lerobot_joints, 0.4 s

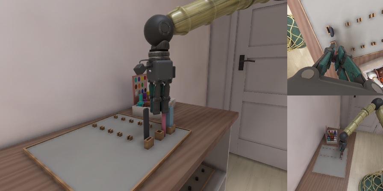R joints 150 53 27 121 -66 -68 -1, 604 -338 113, 0 0 -100, 71 -71 0, 11. Torso joints 478. Camera 433 110 256, 44 -87 -21, -90 -44 -3
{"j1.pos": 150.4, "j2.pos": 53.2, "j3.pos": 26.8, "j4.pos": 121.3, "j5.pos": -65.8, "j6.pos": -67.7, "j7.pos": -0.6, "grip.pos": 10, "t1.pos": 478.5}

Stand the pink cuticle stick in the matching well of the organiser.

{"j1.pos": 150.8, "j2.pos": 53.6, "j3.pos": 27.6, "j4.pos": 121.1, "j5.pos": -65.4, "j6.pos": -68.9, "j7.pos": -0.8, "grip.pos": 0, "t1.pos": 479.6}
